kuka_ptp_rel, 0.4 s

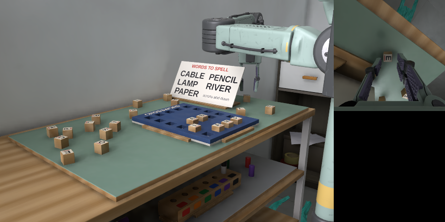R joints -24 93 86 79 -93 -95 157, 799 -164 74, -1 -1 -100, -54 -84 1, 40. Torso joints 611. Base. Camera -298 618 335, 90 -36 -27, -37 -93 -1

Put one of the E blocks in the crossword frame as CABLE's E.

PTP_REL {A1 0.14, A2 0.00, A3 0.18, A4 -0.52, A5 0.40, A6 0.00, A7 0.50}
